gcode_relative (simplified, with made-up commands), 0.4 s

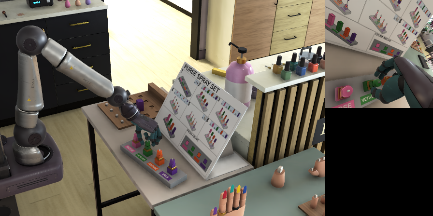R 473 -137 84, -3 -3 -100, 90 -45 -1, 27, tips 15 26 124, 23 68 125, 7 68 125, -10 40 66, -22 39 60. Base. Camera -84 -1344 1033, 39 76 -51, 89 -45 1

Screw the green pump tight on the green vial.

G91 G1 X-0.1 Y-0.5 Z0.6 A0.3 B0.4 C16.3 S27.2
